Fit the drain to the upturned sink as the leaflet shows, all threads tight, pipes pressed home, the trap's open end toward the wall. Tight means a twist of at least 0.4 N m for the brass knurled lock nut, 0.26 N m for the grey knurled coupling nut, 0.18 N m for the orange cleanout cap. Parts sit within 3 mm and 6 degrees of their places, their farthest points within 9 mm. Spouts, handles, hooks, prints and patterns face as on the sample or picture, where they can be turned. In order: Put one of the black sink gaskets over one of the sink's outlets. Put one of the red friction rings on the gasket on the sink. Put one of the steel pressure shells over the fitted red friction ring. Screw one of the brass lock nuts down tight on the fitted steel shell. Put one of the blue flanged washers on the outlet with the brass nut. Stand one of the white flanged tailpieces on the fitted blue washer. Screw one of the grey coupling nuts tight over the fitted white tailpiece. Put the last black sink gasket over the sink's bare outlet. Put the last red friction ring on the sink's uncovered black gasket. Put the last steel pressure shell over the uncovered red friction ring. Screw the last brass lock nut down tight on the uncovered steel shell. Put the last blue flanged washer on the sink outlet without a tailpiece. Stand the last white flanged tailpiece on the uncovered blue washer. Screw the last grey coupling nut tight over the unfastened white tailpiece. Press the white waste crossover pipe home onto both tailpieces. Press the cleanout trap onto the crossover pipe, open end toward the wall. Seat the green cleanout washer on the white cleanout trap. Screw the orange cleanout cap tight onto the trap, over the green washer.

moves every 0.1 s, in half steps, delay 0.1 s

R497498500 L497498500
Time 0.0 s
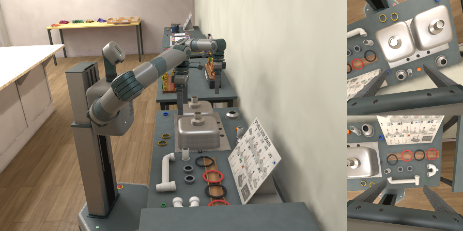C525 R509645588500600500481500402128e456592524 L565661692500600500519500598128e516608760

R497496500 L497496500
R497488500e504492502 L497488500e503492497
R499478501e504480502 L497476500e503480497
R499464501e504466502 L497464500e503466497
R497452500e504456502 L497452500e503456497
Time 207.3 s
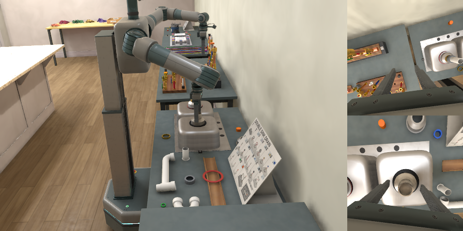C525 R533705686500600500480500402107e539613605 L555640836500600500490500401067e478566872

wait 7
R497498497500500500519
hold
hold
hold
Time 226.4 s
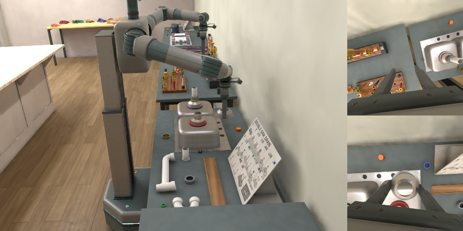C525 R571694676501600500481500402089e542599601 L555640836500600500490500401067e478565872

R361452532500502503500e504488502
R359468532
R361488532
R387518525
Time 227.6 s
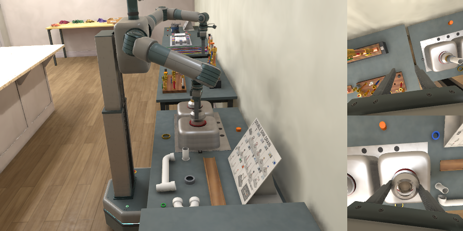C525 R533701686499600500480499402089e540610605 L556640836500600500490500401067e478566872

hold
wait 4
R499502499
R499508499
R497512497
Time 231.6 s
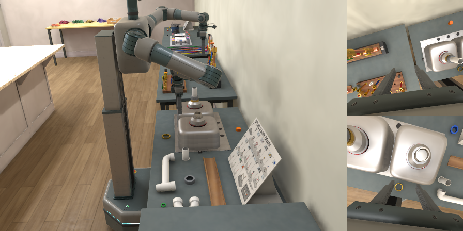C525 R502697694501600500512500401076e544618622 L555640836500600500490500401067e478566872

R410602523501474501500
R424612518500478500500
R443620512500482500500
R460618507500486500500
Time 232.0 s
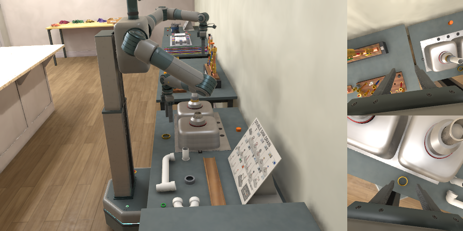C525 R487713698500600500527500404076e538634633 L555640836500600500490500401067e479566872

R477600502
R489572500
R494542500501498501500
hold
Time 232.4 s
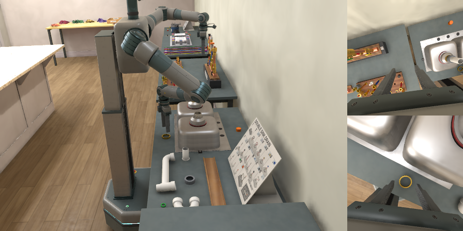C525 R482731699500600499533499406076e532643635 L555640836500600500490500401067e479565872

hold
hold
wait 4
R497508497
R497520494
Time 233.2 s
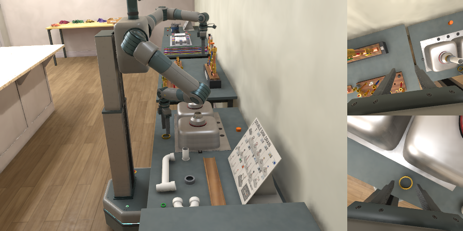C525 R482733700500600500533500406076e532644635 L555640836500600500490500401067e479565872

R495538491
R496550493
R497548494
R499538496
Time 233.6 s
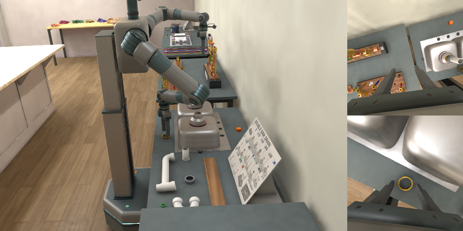C525 R481738699500600500533500406076e530646634 L555640836500600500490500401067e479565872

R497522497
hold
hold
hold
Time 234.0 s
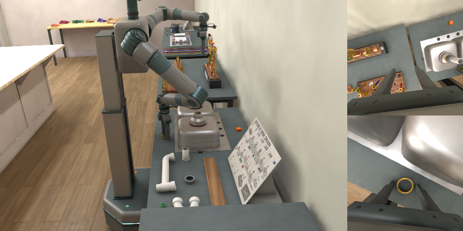C525 R481743698500600500533500406076e528648634 L555640836500600500490500401067e479565872

R499498499501500499460
R499498499500500500460
R499498499500500500460
R499500499500500500490
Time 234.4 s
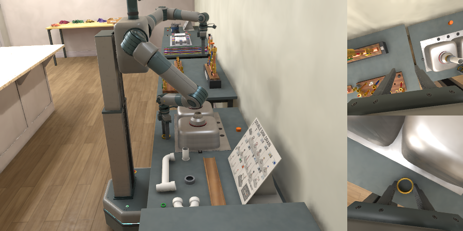C525 R481743698500600500533500406056e528648634 L555640836500600500490500401067e479565872

R500500500500500500490
R499500499500500500490
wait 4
R499484499
R499466499
R501434499
R503408500500498500500
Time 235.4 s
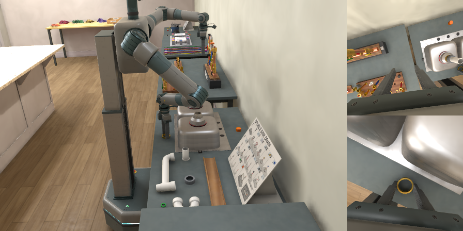C525 R481741698500600500533500406056e529647634 L555640836500600500490500401067e479566872

R508384500500494500500
R517372504499488499500
R529370508499484499500
R540374514500480500500
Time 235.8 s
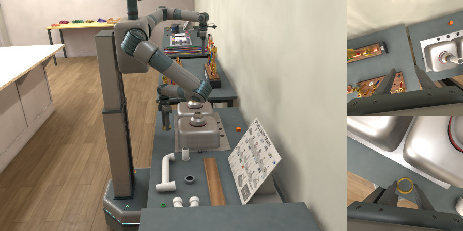C525 R483724699500600500536500407056e535639635 L555640836500600500490500401067e479565872

R557380521500476500500
R570386523500474500500
R581394520500470500500
R591400514500468500500
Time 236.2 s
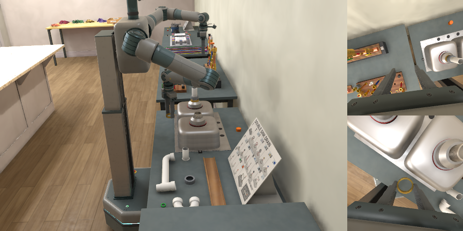C525 R492704702500600500547500412056e545623638 L556640836500600500490500401067e479565872

R593408498500462500500
R594416484500458500500
R589430470500456500500
R585442463500456500500
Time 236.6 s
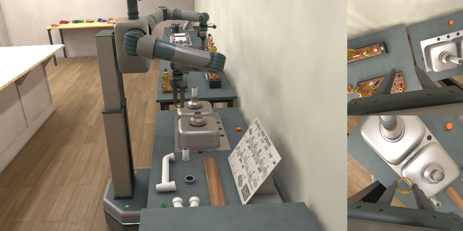C525 R509687702500600500567500426056e553596632 L556640836500600500490500401067e479565872

R577460456500454500500
R568472453501454499500
R559488451500454497500e488446440
R549498450500454497500e487456447
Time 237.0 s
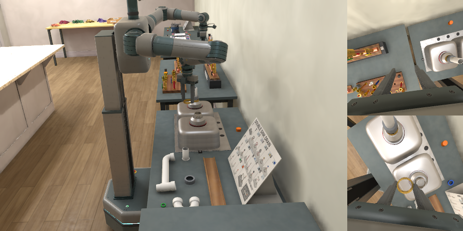C525 R520681697500600500582500443056e552585623 L555640836500600500490500401067e478566872

R542512451499454499500
R537524455500454500500
R537544463500454500500
R536556475500458500500
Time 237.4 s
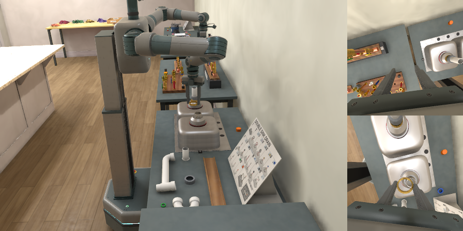C525 R528682689500600500594500466056e550580615 L555640836500600500490500401067e478566872

R526560484499470499500
R513550491
R503534494
hold
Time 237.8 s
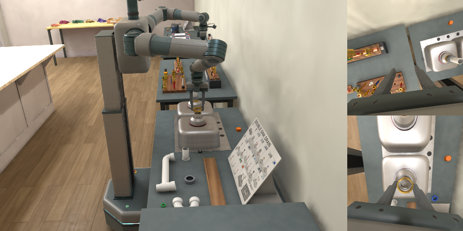C525 R533692686500600500599500485056e549584613 L556640836500600500490500401067e478566872

hold
hold
hold
hold
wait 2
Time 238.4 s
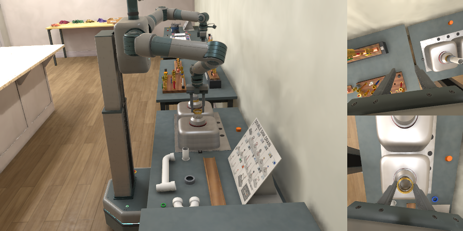C525 R534694685501600500599499485056e549585613 L556640836500600500490500401067e478566872

R499502499
R499508499
R497512497501498501500
R497512497
R497508497
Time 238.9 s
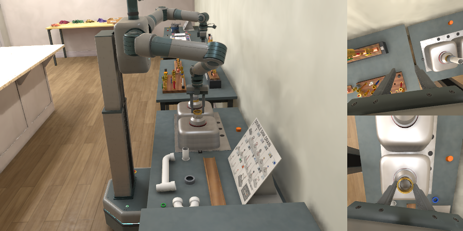C525 R533695685500600500599500486056e549586613 L555640836500600500490500401067e478566872

R499504499
hold
hold
hold
R499504499
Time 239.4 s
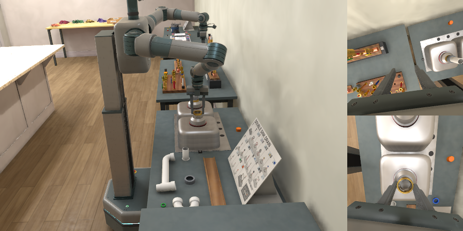C525 R534696685500600500599500486056e549587613 L555640836500600500490500401067e478566872

R497512497
R497518497
R497518497
R499516499
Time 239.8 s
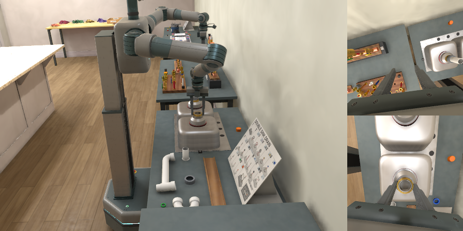C525 R534699685500600500599500486056e549588613 L555640836500600500490500401067e478566872

R499514499
hold
R499504499
hold
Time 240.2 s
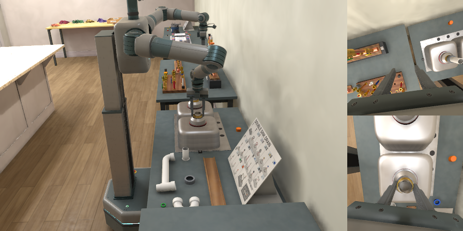C525 R534700685500600500599500486056e549590614 L555640836500600500490500401067e478566872

hold
R499504499500522500500
R499504499500548500500
R499504499500584500500
R499504499500612500500e483546475
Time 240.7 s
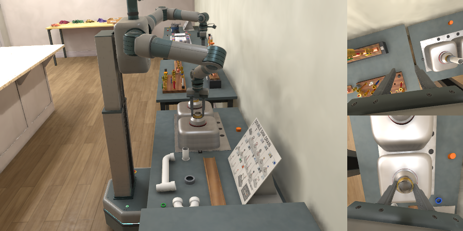C525 R534700685500600500597500477056e548591613 L555640836500600500490500401067e478566872

R499502499499630499500
R499502499499638499500
R499502499500640500500
R499502499500640500500
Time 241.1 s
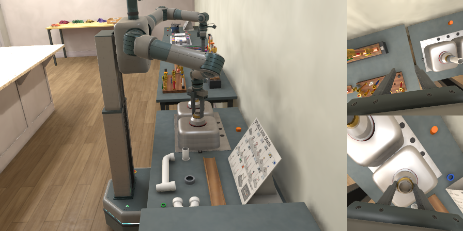C525 R533701685500600500562500421056e545599609 L555640836500600500490500401067e478566872

R499502499500640500500e475554482
R499502499500640500500
R499502499500640500500
R499502499500640500500
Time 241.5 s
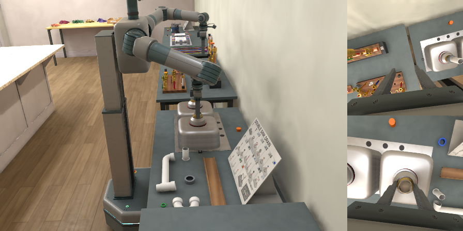C525 R533701686500600500488500401056e541608605 L555640836500600500490500401067e478566872

R499502499500640500500
R500502497500640500500
R500502497500640500500e472550493
R500502497500640500500
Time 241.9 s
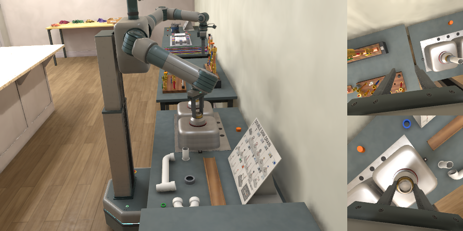C525 R533701686500600500421500439056e536617602 L555640836500600500490500401067e478566872

R500502497500640500500
R500502497500640500500
R499502496500640500500
R499502496500642500500e467550500
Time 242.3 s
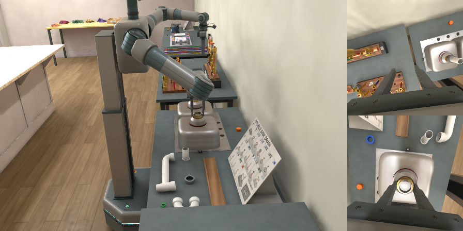C525 R534701686500600500401500513056e531626601 L555640836500600500490500401067e478566872

R499502496500642500500
R499500496501640501500
R497500497501640501500
R497500497501640501500
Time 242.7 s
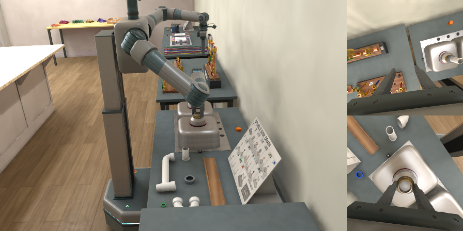C525 R534701686500600500440500580056e525634601 L555640836500600500490500401067e478565872

R497500497500640500500
R497500497500640500500
R497500497500638500500
R497500497501636499500e461550514
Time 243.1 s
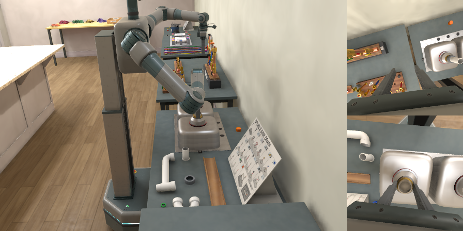C525 R534701686500600500516500599056e519644603 L556640836500600500490500401067e478565872

R497500497501616499500e480524508
R497500497501592499500e500500500
R497500497501558499500
hold
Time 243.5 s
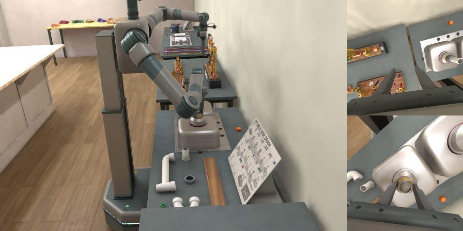C525 R534701685500600500575500566056e514649604 L556640836500600500490500401067e478566872

hold
hold
hold
R497500497501500499511
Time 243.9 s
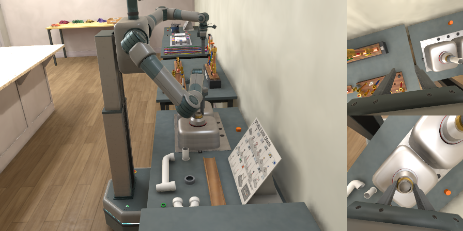C525 R534701685500600500583500556056e515648604 L556640836500600500490500401067e478566872

hold
hold
hold
R499498501500496500500
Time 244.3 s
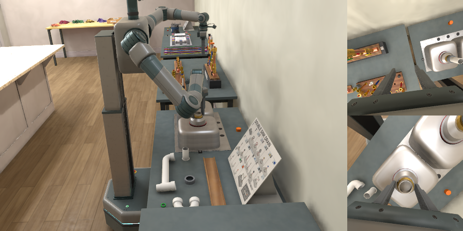C525 R533701685500600500583500556067e514649604 L555640836500600500490500401067e478566872

R499498501500476500500
R500498500500452500500e523474495
R499498499500416500500
R499498499500388500500
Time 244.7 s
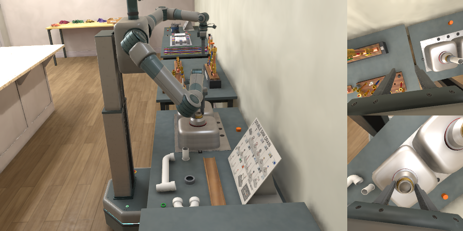C525 R534701686500600500573500569067e516647603 L555640836500600500490500401067e478566872

R497498497500370500500
R497498497500362500500
R497498497501360501500
R499498499501358501500e541440495
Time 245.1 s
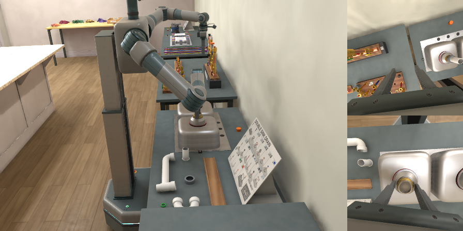C525 R534701686500600500509500600067e522639602 L556640836500600500490500401067e478566872

R499498499501358501500
R499498499500358500500
R497498497500358500500
R499498499500358500500e535444503
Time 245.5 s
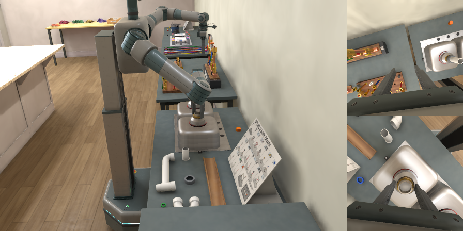C525 R534701685500600500434500575067e528630601 L556640836500600500490500401067e478566872

R499498499501360501500
R499498499501360501500
R497498497501360501500
R497498497500358500500e533444513
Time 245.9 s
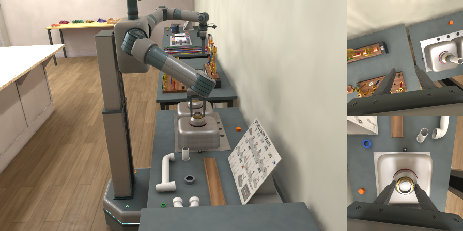C525 R534701686500600500400500504067e534621602 L555640836500600500490500401067e478565872

R497498497500358500500
R499498499500358500500
R499498499500358500500
R499498499500358500500e529444520
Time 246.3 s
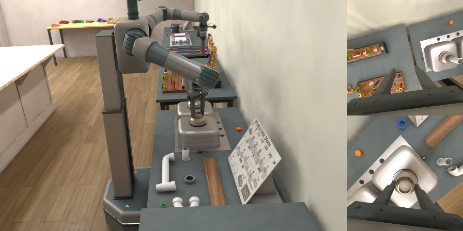C525 R534701685500600500429500430067e539612604 L556640836500600500490500401067e478566872

R497498497500358500500
R497498497500358500500
R499498499500360500500
R499498499500360500500e527440532
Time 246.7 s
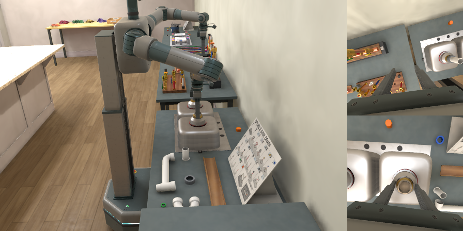C525 R534701685500600500502500400067e543603607 L556640836500600500490500401067e478566872

R499498499500360500500
R499496499500358500500
R499498499500358500500
R497498497500362500500
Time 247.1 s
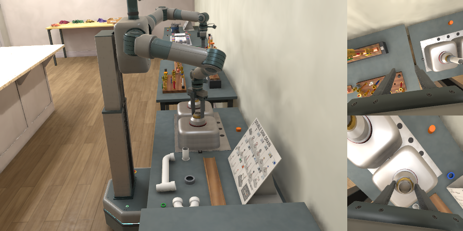C525 R534701685500600500573500432067e547594612 L556640836500600500490500401067e478566872

R497498497499380499500
R497498497499406499500
R499498499500442500500
R499498499
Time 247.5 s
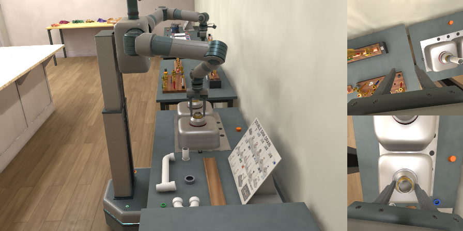C525 R534701685501600500600499491067e550586617 L555640836500600500490500401067e478566872

R499498499500490500500
hold
hold
hold
R497498497500500500460
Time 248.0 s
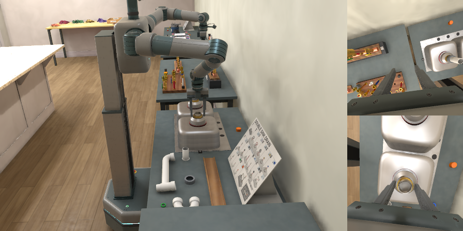C525 R534701685500600500600500499067e551584618 L555640836500600500490500401067e478566872

R497498497500500500460
R499498499500500500460
R499498499500500500490
R499498499500512500490
R499498499500534500490e497510494
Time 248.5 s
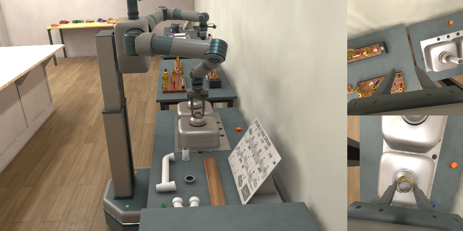C525 R534701685500600500600500499055e551584618 L555640836500600500490500401067e478566872

R499498499500566500500
R499498499500600500500
R499498499500624500500
R499498499500636500500e480554464
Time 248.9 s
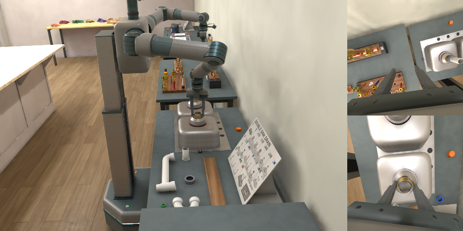C525 R534701685500600500595500469055e550588616 L555640836500600500490500401067e478566872

R499498499500638500500
R499498499500640500500
R500498497500640500500
R500498497500642500500e476554474
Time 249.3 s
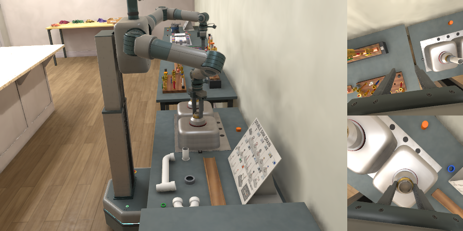C525 R533701686500600500546500411055e546597610 L555640836500600500490500401067e478566872

R500498497500642500500
R500498497500642500500
R500498497500642500500e474552481
R499498496500640500500
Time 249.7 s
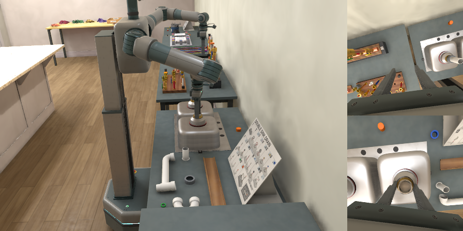C525 R533701686500600500467500406055e542607606 L555640836500600500490500401067e478566872

R499498496500640500500
R499498496500642500500e472548485
R499498496500642500500
R499498496500642500500
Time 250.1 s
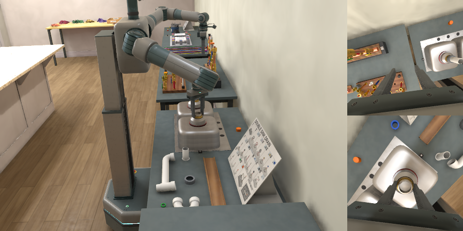C525 R534701686500600500409500458055e537615603 L556640836500600500490500401067e478566872

R499498496500640500500
R499498496500640500500
R499498496500642500500e471548495
R499498496500642500500
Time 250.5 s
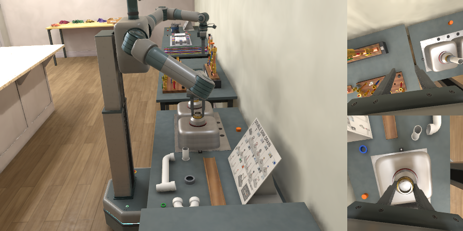C525 R534701686500600500407500536055e532624601 L556640836500600500490500401067e478566872

R497498497500642500500
R497498497500640500500
R497498497500640500500
R497498497500640500500
